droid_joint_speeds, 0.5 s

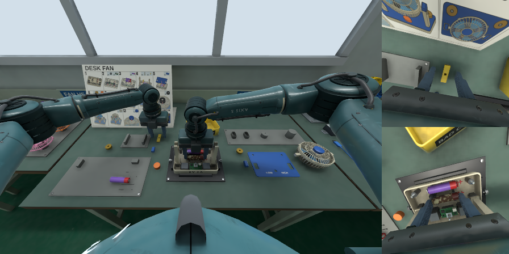R joints 96 17 -104 102 -87 77 -96, 405 -17 36, -1 -1 -100, -1 -100 1, 64. L joints 86 30 -95 81 88 -83 50, 532 151 20, 0 0 -100, -1 -100 0, 48. Torso joints 291. Base. Head 0 42. Camera 114 0 445, 74 0 -67, 0 -100 0

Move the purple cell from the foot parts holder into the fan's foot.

[0.14, 0.03, 0.13, -0.19, 0.20, 0.17, -0.42, 0.52, 0.18, 0.46, 0.09, 0.76, 0.11, -0.20, 0.26, 0.30, 0.005, 0.000, 0.000, 0.000, 0.00, 0.00]
